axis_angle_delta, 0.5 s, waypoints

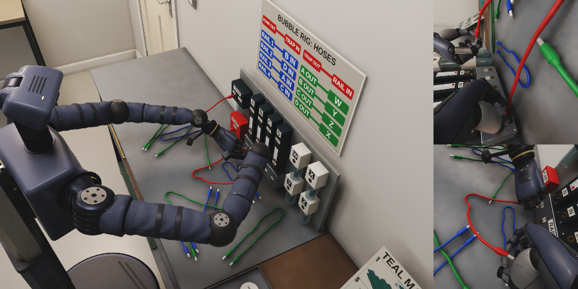R 571 -268 66, -28 -12 -95, 57 78 -26, 1, tips 18 35 107, 19 56 108, 6 45 63, -10 43 56, -22 42 51. L 709 -125 35, 70 -20 -68, 28 96 0, 0, tips 16 -37 124, 16 -56 125, 6 -45 63, -10 -43 56, -22 -41 51. Base. Camera -78 -871 1157, 47 53 -71, 75 -66 0

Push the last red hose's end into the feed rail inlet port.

right position: 0.1 0.0 0.0; rotation: 0.37 0.81 0.46 0.1; gripper: 0.0; thumb: 0.1 0.8 -0.3; index: 0.1 -0.6 -0.4; middle: 0.0 0.0 0.0; ring: 0.0 0.0 0.0; little: 0.0 0.0 0.0
left position: -0.7 0.3 0.1; rotation: -0.01 -0.95 0.33 0.2; thumb: 0.0 -2.5 -1.1; index: 0.6 2.9 -1.5; middle: 0.0 0.0 0.0; ring: 0.0 0.0 0.0; little: 0.1 0.1 0.1
base: 0.0 0.0 0.0
